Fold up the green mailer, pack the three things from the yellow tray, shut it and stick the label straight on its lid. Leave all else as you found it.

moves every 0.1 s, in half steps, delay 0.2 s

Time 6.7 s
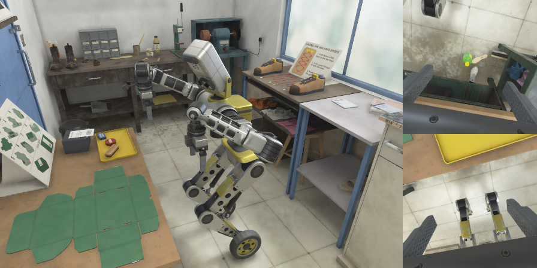C528 R433638559500600500465500594110e432609626 L494655482500600500535500406110e557631468

hold
R500496500 L500496500
R500484500e500484500 L500484500e500484500
R500468500e500466500 L500466500e500466500
R500454500e500456500 L500454500e500454500
R500446500e502452498 L500446500e500446502
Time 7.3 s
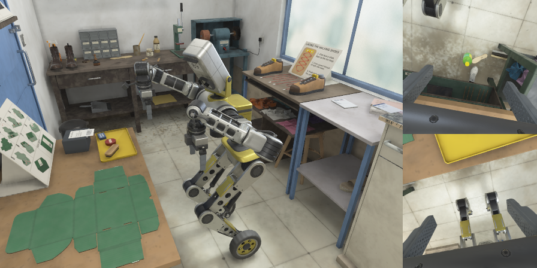C528 R433635559500600500465500594110e432608626 L494652482500600500535500406110e557629468

R500448500e502452498 L500448500e500448502
R502452500e502454500 L500454500e500454500
R500460500e500458500 L500460500e500460500
R500460500e500458500 L500460500e500460500
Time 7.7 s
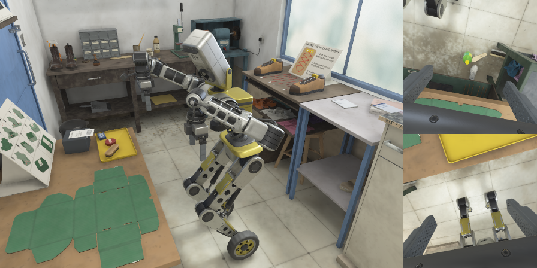C528 R433625559500600500465500594110e433598625 L494641482500600500535500406110e557619468

R500460500e500460500 L500460500e500460500
R500462500e500462500 L500462500e500462500
R500472500e496466502 L500472500e500470498
R500486500e496478502 L500486500e500486496
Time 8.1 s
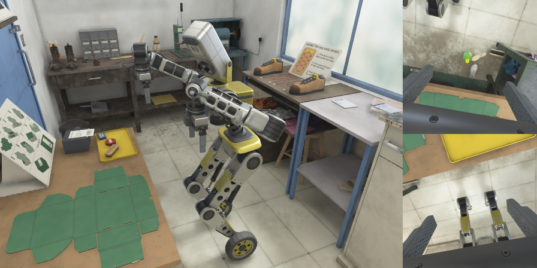C528 R433616559500600500465500594110e433589625 L494633482500600500535500406110e557610468

hold
hold
hold
R500498500
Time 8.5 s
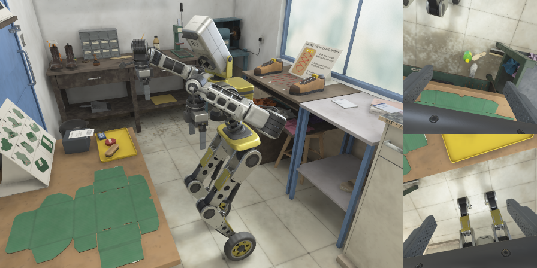C528 R433613559500600500465500594110e432584626 L494630482500600500535500406110e557606468

hold
B500500503
B500500509
B500500517
B500500524
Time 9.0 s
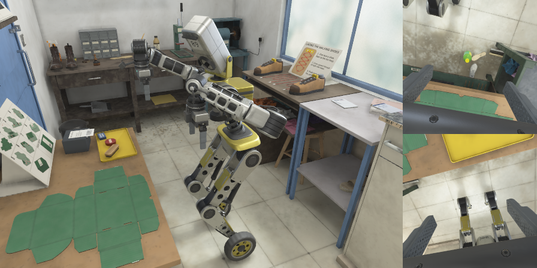C528 R433613558500600500465500594110e432584626 L494630482500600500535500406110e558606468

B500500531
B500500538
R500500498 L502500500 B500500545
B500500551
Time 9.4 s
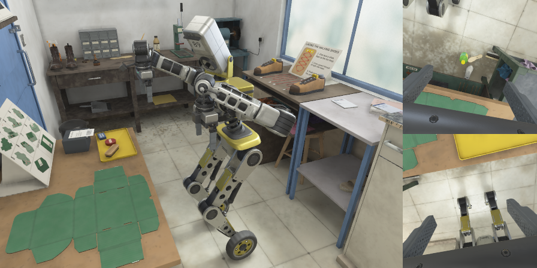C528 R436613551500600500457500590110e430584619 L503630480500600500543500410110e566606470

B500500556
R502500500 B500500562
B500500567
L502500500 B500500571
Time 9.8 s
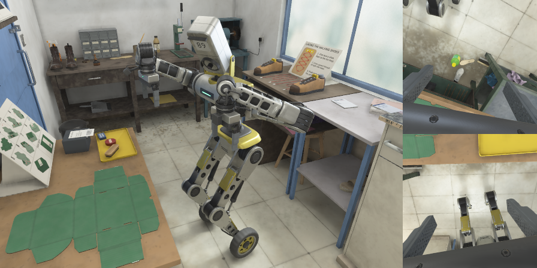C528 R444613537500600500444500583110e428584604 L521630477500600500556500417110e584606477

B500500575
B500500578
B500500581
B500500583
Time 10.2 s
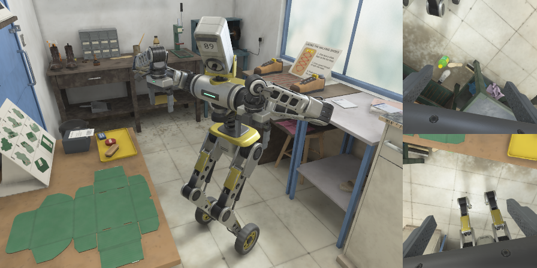C528 R461613518500600500425500567110e429584577 L550630480500600500575500433110e613607497

B500500585
B500500586
B500500586
B500500585
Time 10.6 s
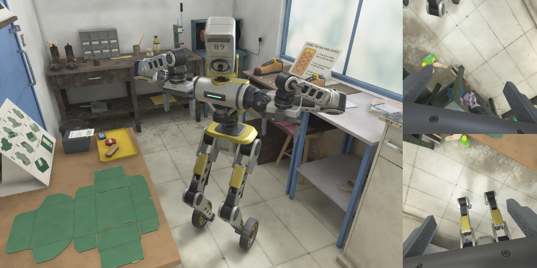C528 R479613506500600500413500549110e434584559 L575630487500600500587500451110e630607514

B500500584
B500500582
B500500580
B500500577
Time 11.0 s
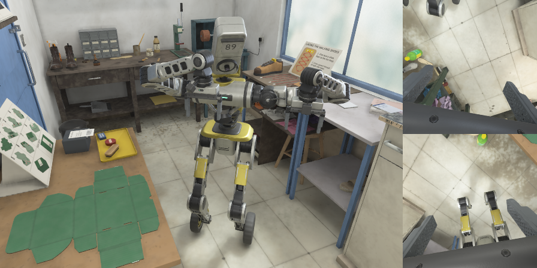C528 R503613496500600500403500525110e445584537 L600630503500600500597500475110e647607543

B500500574
B500500570
B500500565
B500500560
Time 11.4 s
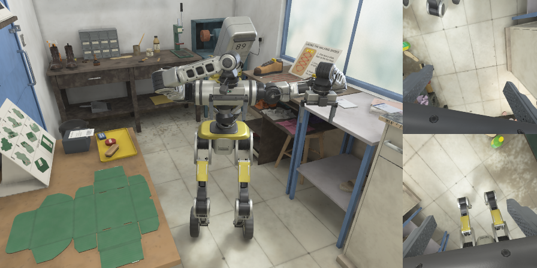C528 R525613493500600500400500503110e461584520 L619630521500600500600500497110e655607571

B500500554
B500500548
L500500498 B500500542
B500500536
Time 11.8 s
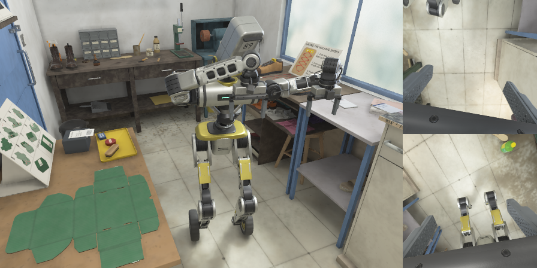C528 R543613495500600500401500485110e475584509 L630630538500600500599500515110e657607595

B500500529
B500500522
R498500498 B500500514
L498500498 B500500507
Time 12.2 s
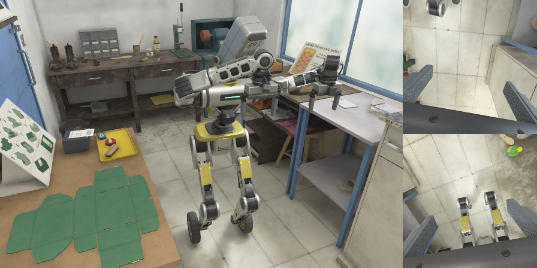C528 R553613497500600500403500476110e485584504 L635630549500600500597500524110e656606609

B505500502
B517500500
B532500499
B545500500
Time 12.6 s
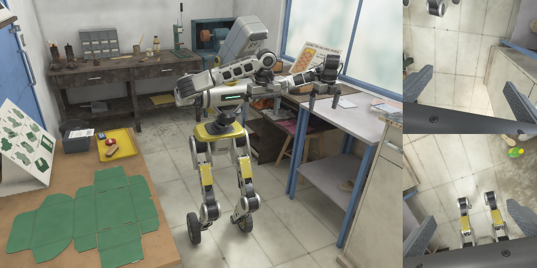C528 R554613496500600500404500474110e488584502 L636630550500600500596500526110e656606612

B554500500
B559500500
B560500500
B556500500
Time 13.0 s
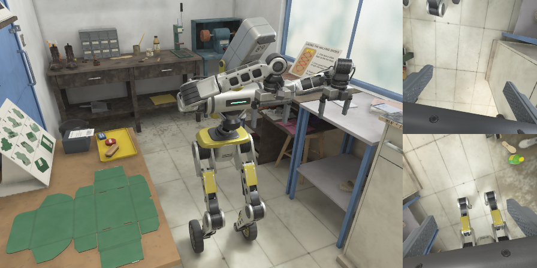C528 R560613477500600500403500474110e492584485 L641630530500600500597500526110e660606595

B548500500
B536500500
B522500500
R498498504
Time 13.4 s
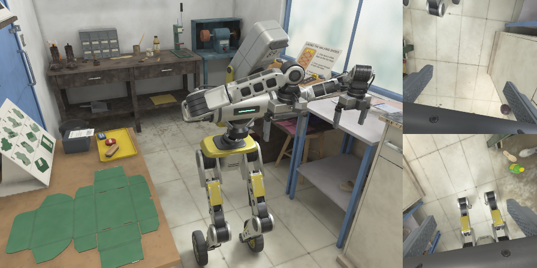C528 R566613454500600500403500474110e498584462 L647630508500600500597500526110e667606572

B501500495
B500500488
B503500480
B506500473
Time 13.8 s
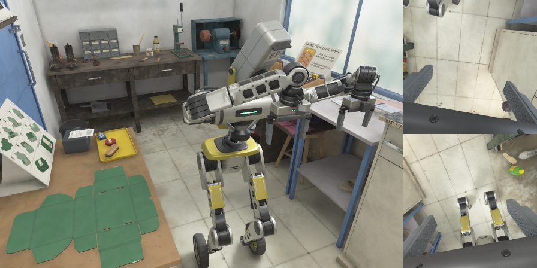C528 R566613451500600500403500475110e499584457 L648630504500600500597500525110e668606566

B508500466
L500500498 B509500460
B510499453
R498500500 B512499446
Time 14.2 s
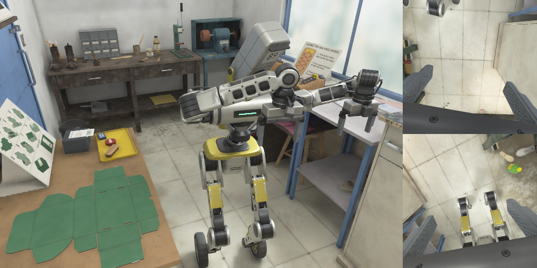C528 R558613447500600500401500483110e493584458 L644630492500600500599500517110e670606554

L498500498 B513499440
B513500436
B514499431
B515499427
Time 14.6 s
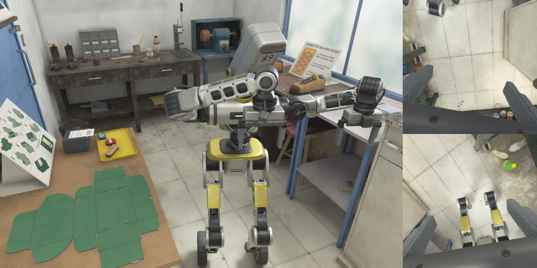C528 R541613440500600500400500500110e480584462 L634630470500600500600500500110e670605529

B516499423
B516499420
B517499417
R498500500 B517499416
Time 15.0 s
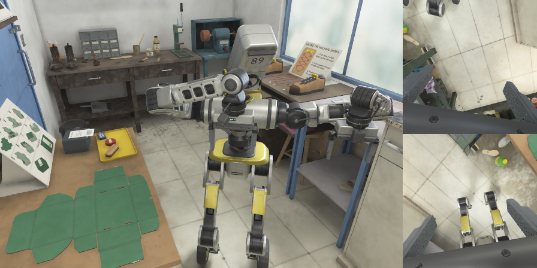C528 R518613436500600500402500522110e464584470 L616630445500600500598500478110e664605496

B517498415
B517498415
B517499415
B517499416
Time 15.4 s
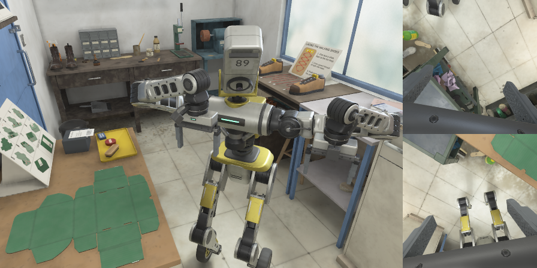C528 R492613438500600500411500545110e448585484 L588630422500600500589500455110e648605460

L500500500 B517499417
B517499420
B516499423
B515499426
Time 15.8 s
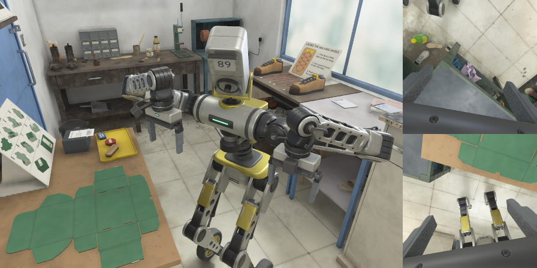C528 R467613446500600500425500566110e436585502 L557630407500600500575500434110e623605428

B514499430
B513499435
B512499441
B511499446
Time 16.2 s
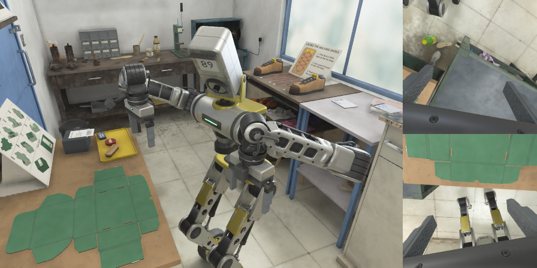C528 R447613457500600500441500581110e429585520 L527630400500600500559500419110e596605406

L502500500 B510500452
B509500459
R502500498 B507500466
B505500473
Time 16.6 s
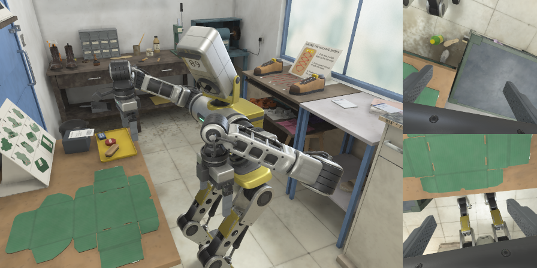C528 R435613468500600500454500589110e427585534 L505630400500600500546500411110e572605394

B504500480
L502500500 B503500488
R500500498 L502500500 B501500495
hold
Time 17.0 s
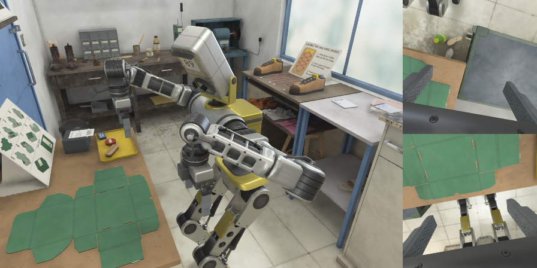C528 R430613474500600500461500592110e426585540 L495630400500600500539500408110e560605390

hold
hold
R500500500
hold
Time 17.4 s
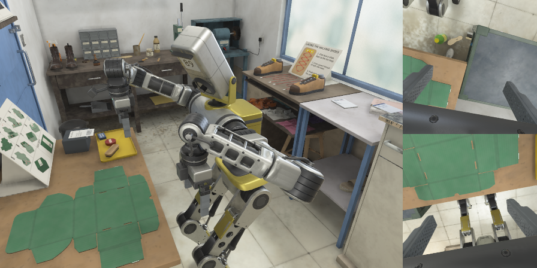C528 R430613474500600500461500592110e427584541 L494630400500600500539500408110e559606389

hold
R498518506e496500514
R496540512498500500496e493498528
R494568522e489502546
R495590530498502498497e481518552
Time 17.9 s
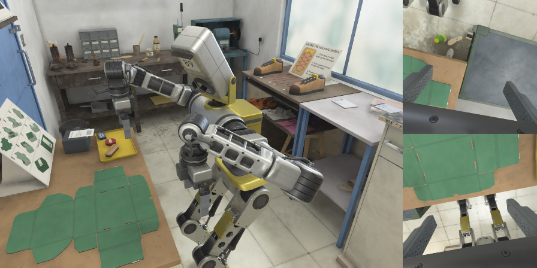C528 R430616475500600500461500592108e426584542 L494630400500600500539500408110e559606389

R493604534496502498500e473538553
R491610536496502498497e471550551
R493612536496502498500
R493612536498502498497
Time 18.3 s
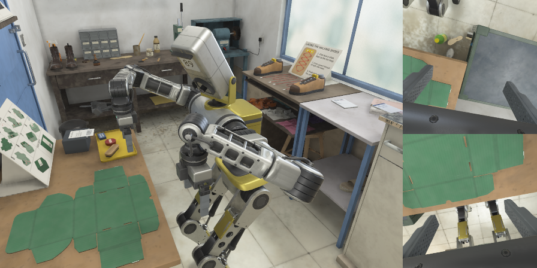C528 R429635481501600498462503592100e422588552 L494630400500600500539500408110e559606389

R493608534498502498500
R495598532496502498500
R497576526
R496550518
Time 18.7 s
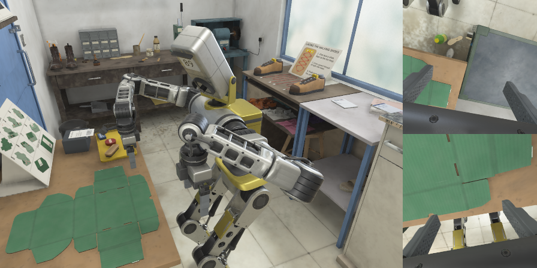C528 R427659488502600496463505593097e417600561 L494630400500600500539500408110e559606389

R498524508
R500508502
hold
hold
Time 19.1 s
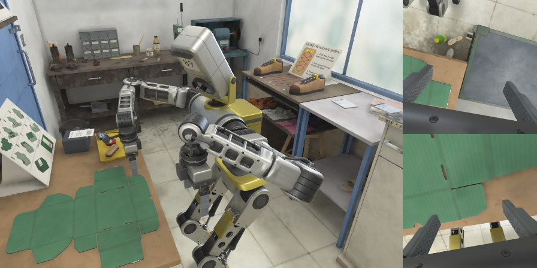C528 R427668492502600494464506593097e416607566 L494630400500600500539500408110e559606389

hold
L498502500
L494506498500500502500
L488512494498500506500
L480518492498498510500
L472522491498498514500
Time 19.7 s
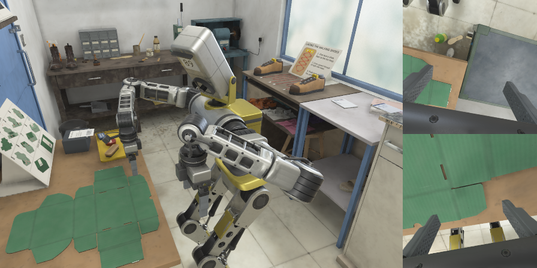C528 R427668492502600495464506593097e416607566 L493631400499600500539500408110e559606389

L466526489496498516500
L460532487496500520500
L452536487494500524500
L446538485495500526500
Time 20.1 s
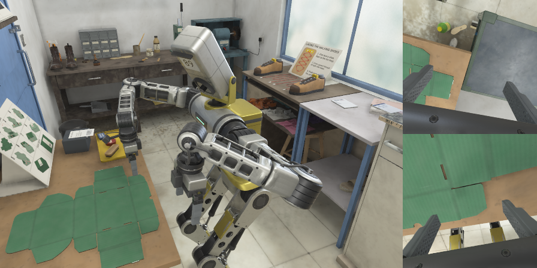C528 R427668492502600495464506593097e416607566 L487636398489599498540502408110e558610388

L442538485493500528500
L438536485493500532500
L434536487491502536500
L430532489489502540500
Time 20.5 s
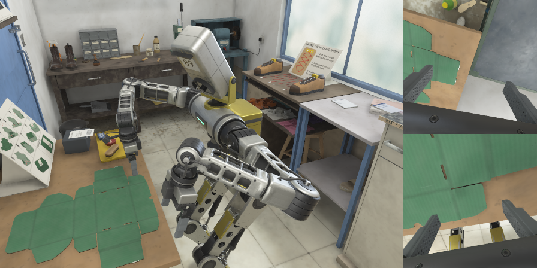C528 R427668492502600495464506593097e416607566 L475644395469595493539506408110e558618388

L428526493489504544500e504566510
L430518499487506546500
L432508503483508548500
L432492505479510552500
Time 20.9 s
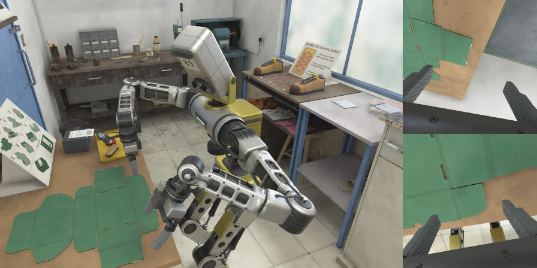C528 R427668492502600495464506593097e416607566 L461651393443581488534510407110e558630389

L432474505469514553500
L434450505457520553500
L436424505441524553500
L438404507423526552500
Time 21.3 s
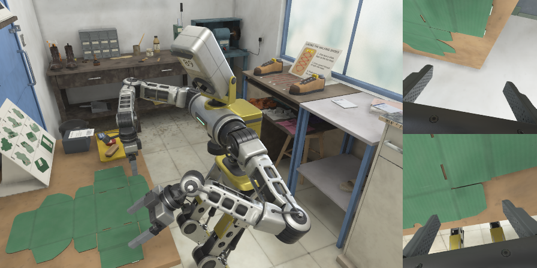C528 R427668492502600495464506593097e416607566 L444646394414547481521499402110e558647393

L442390515405528548500
L451386531393528546500
L463390549385526544500
L473402569379524543500
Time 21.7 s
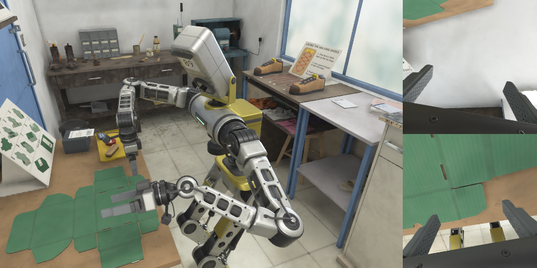C528 R427668492502600495464506593097e416607566 L434627396402508483511451413110e555649393

L484422588375524541500
L494448602375524541500
L500478608373524541500
L506508608373524539500
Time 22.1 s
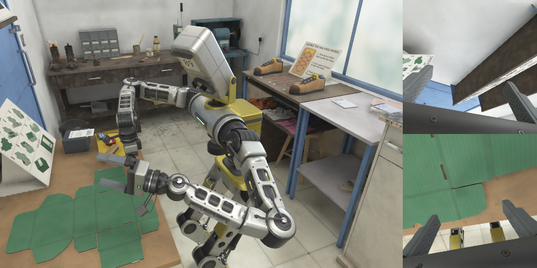C528 R427668492502600495464506593097e416607566 L428609412404474512524405479110e548646390

L512540604373526535500e478476488
Re502492500 L516568590373528533500e480478490
L517594570375530531500e482478490
L521612548377534527500e482476490
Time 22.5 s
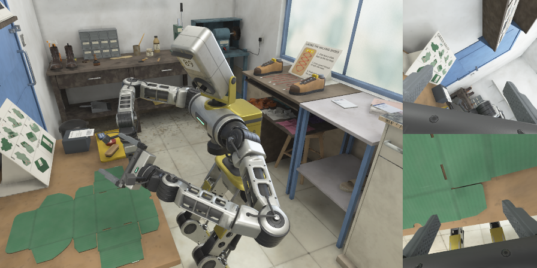C528 R427668492502600495464506593097e416607566 L430613435418480553551433554110e543642388

L527624527378538525500e480476492
L530622511382546524500e476476492
L532608501392554524500e472478493
L532586499406558522500e464480495
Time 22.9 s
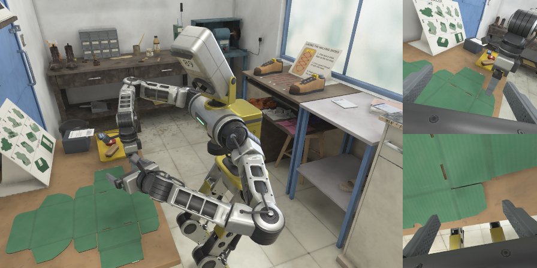C528 R427668492502600495464506593097e417606566 L435637444435525572575506566110e539638386

L530566499420560520500e458482497
L530552495430562517500e460480497
L530544485436562513500e464476497
L528538477440560511500e464474499
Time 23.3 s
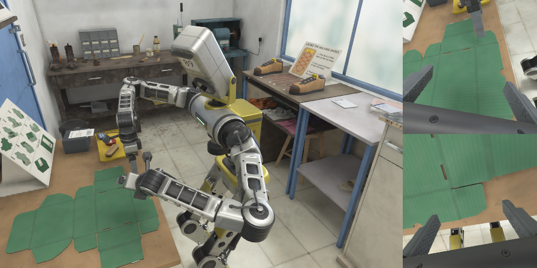C528 R427668492502600495464506593097e417606566 L441654444458563566587548510110e532633385

L525530469444556509500e468478501
L521524464448552505500e470476501
L519518460454548501500e474474501
L517512460458544499500e478472500
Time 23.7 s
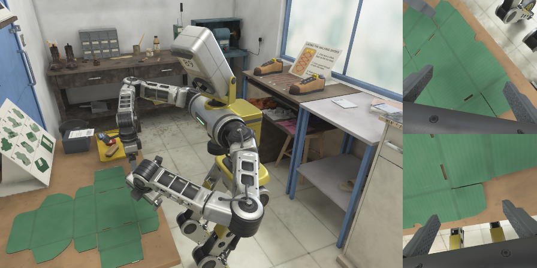C528 R427668492502600495464506593097e417606566 L447662439477585547575546452110e525628384

L517506462462540497500e478478502
L515502464468536497500e482478502
L511498466472530495500e484480502
L509496468476524494500e486484502
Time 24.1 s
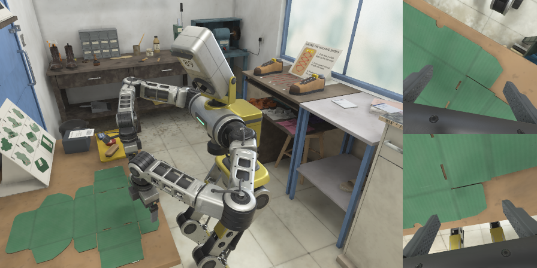C528 R427668492502600495464506593097e417606566 L451664430490596525554526420110e521623384

L507496474480520496500e490486500
L508498480486516496500e494486504
L506496486490510496500
L502498492494506498500
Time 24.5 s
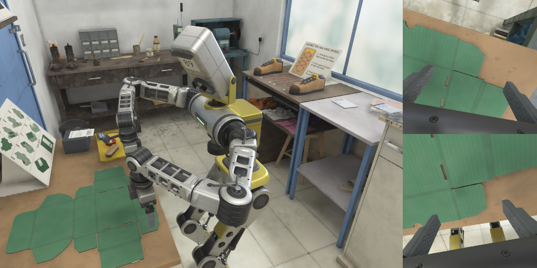C528 R427668492502600495464506593097e417606566 L453663424496599509540510409110e518619385

L500500496
hold
hold
hold
